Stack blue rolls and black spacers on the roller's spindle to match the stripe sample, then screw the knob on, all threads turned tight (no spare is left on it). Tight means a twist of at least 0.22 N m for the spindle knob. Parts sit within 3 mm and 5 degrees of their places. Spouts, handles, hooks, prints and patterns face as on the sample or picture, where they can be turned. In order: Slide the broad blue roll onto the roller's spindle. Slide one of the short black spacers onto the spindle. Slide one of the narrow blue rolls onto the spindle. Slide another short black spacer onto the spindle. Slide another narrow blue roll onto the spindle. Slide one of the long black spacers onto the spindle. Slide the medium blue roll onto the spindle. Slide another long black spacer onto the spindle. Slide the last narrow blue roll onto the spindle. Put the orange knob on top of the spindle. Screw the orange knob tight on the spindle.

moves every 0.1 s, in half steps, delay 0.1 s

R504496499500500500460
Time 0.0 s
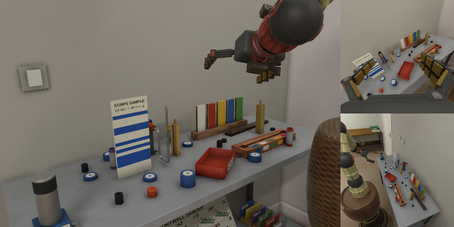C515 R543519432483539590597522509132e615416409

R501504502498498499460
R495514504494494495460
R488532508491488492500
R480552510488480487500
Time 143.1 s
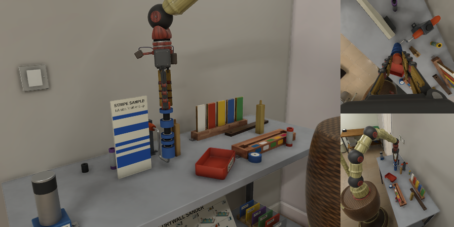C515 R496548483500600500507500600030e584430452

hold
hold
R502496499501504502510
hold
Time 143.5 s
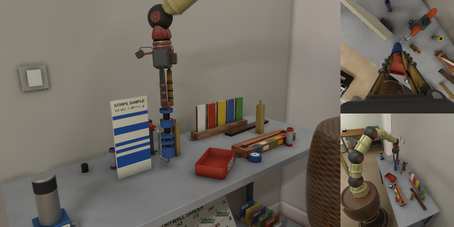C515 R496548483501600499517500599029e584430452

hold
hold
hold
hold
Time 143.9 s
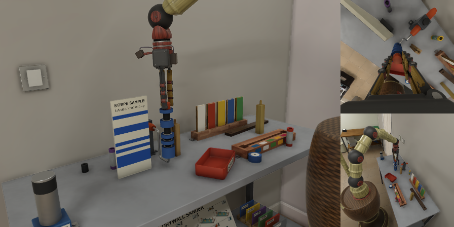C515 R495548483500600500518500598034e584430452

R504496501500494500500
R504496501500462500500
R504496501498430501474
R504496499498414501500
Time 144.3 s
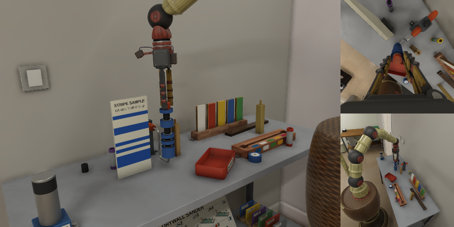C515 R495548483500600500507500600040e584430452

R504496499500416500500
R504496499500448500500
R504498499500482500500
hold
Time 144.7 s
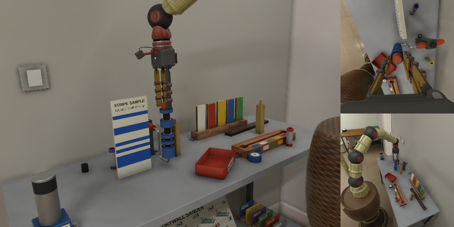C515 R495548483501600500453500588031e584430452

hold
hold
hold
R504498501500522500500
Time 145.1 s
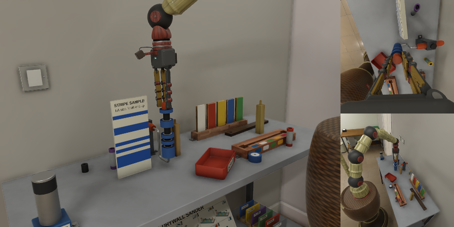C515 R495548483501600500453500588030e584430452

R504498501500544500500
R502498499501552502500
R502496499501550502500
R502496499500532500500
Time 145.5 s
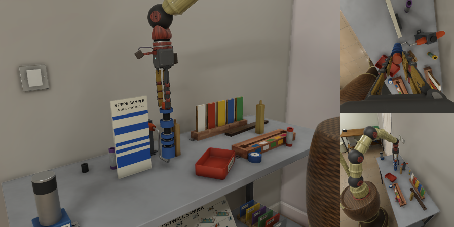C515 R496548483500600500475500597030e584430452

hold
R504496499500504500500
hold
hold
hold
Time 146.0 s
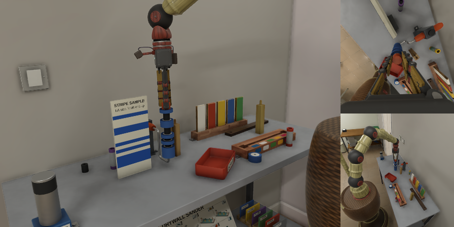C515 R495548483500600500488500599030e584430452

R504496499500516500500
R504496499500530500500
R504496499500536500500
R504496499500534500500
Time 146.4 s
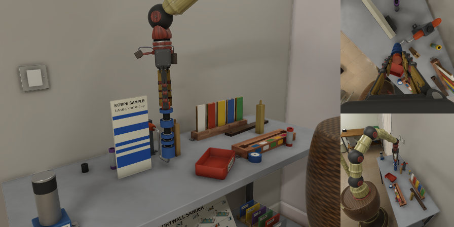C515 R496548483500600500504500600030e584430452

R504496499500522500500
R502496499
hold
hold
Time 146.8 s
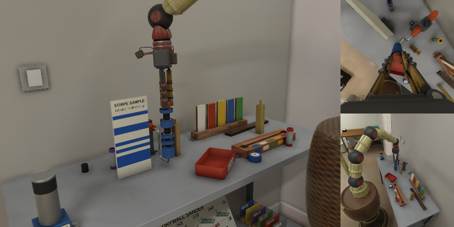C515 R496548483501600500512500599029e584430452

R502496499501502502516
hold
hold
R502496499500502500500
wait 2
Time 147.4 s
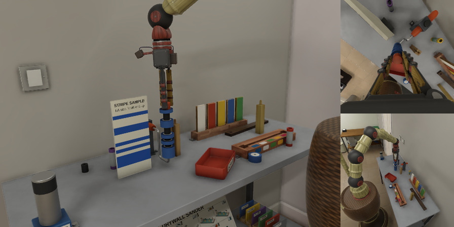C515 R495548483500600500513500599040e584430452

hold
hold
R504490501500500500524
R504480501
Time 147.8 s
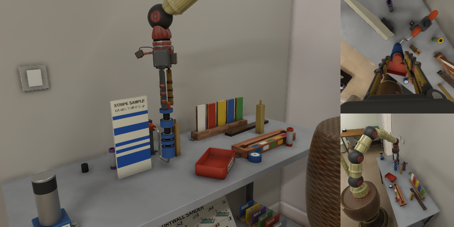C515 R496547483501600500513500599049e584430452

R504462499
R504438499
R511422496
R529418491
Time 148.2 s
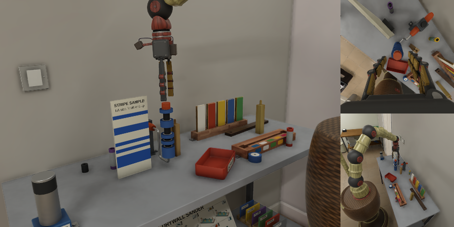C515 R496536483500600500513500599070e588425451

R544430487
R555446481
R555464481
R549478483
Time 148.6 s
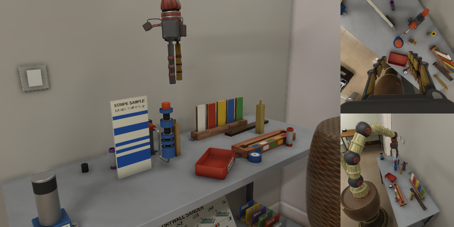C515 R507525479500600500513500599070e600418447

R536486489
R525492492
R513494496
R508496498
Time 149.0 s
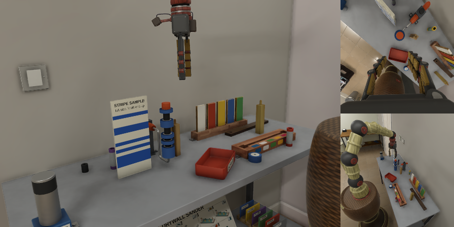C515 R512523477500600500513500599070e604416445

hold
hold
hold
hold
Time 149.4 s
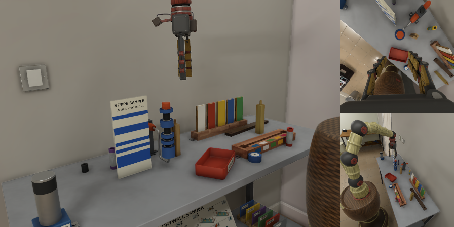C515 R512523477501600500513500599070e605416445

hold
hold
hold
hold
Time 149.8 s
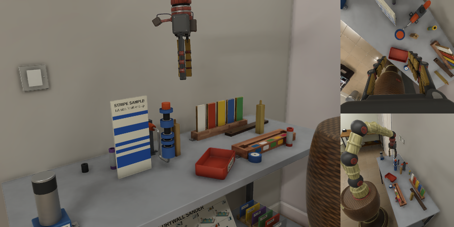C515 R512523477501600500513500599070e605416445

done
